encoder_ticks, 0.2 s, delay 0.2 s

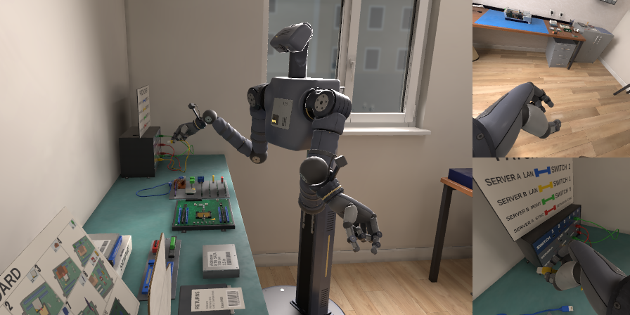R joints -15 18 49 132 14 -76 76, 373 -558 204, 73 1 -68, 1 -100 0, 0, tips 13 36 124, 16 58 125, 7 45 63, -10 43 56, -22 42 50. L joints 19 9 43 108 -50 -98 113, 339 647 170, 37 62 -70, 92 -34 19, 17, tips 15 -24 124, 15 -69 125, 6 -43 74, -9 -40 65, -22 -39 59. Torso joints 789. Base. Camera 979 1168 577, -48 -84 -25, -87 49 1
1878,2248,2602,3551,2206,1182,2910,0,13,36,124,16,58,125,7,45,63,-10,43,56,-22,42,50,2266,2154,2535,3280,1482,929,3339,17,15,-24,124,15,-69,125,6,-43,74,-9,-40,65,-22,-39,59,789,0,0,2048

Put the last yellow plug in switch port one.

1927,2294,2665,3506,2115,1092,2975,0,19,69,108,22,26,108,7,45,63,-10,42,56,-22,42,50,2267,2154,2535,3280,1481,928,3339,17,15,-24,124,15,-70,126,6,-43,74,-9,-40,65,-21,-39,59,789,0,0,2048
